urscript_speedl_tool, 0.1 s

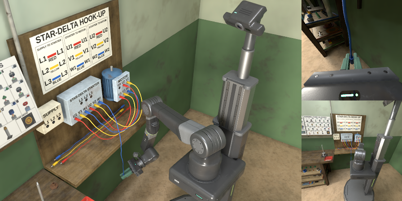R -170 1428 1233, -81 42 -40, -44 0 90, 11. Base. Camera 1903, 0 57 82, 100 0 0

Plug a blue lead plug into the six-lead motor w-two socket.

speedl(in_tool([0.095, -0.056, -0.139, 0.05, -0.10, -0.24]), a=5)
rq_move(255)
set_base([0.000, 0.000, 0.00])
